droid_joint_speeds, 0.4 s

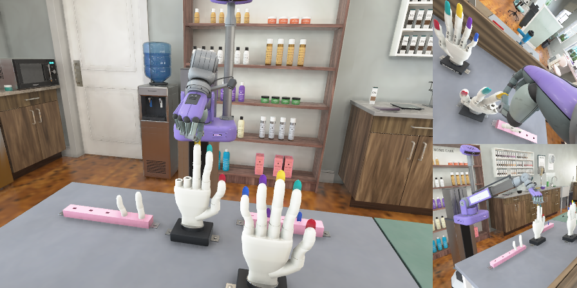R joints -4 107 212 -13 -76 23, 808 32 1096, -6 3 -100, 94 -32 -7, 0, tips 18 39 103, 20 54 103, 7 32 70, -8 28 66, -17 31 57. Torso joints 600. Base. Camera 1468 64 1317, -95 3 -32, 2 100 3

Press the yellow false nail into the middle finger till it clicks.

[0.00, 0.00, 0.000, 0.00, 0.00, 0.00, 0.94, 0.000, -0.028, 0.003, -0.005, 0.033, 0.007, 0.000, 0.004, 0.027, 0.000, 0.002, 0.015, -0.001, 0.000, 0.012, 0.000, 0.000, 0.000, 0.000]
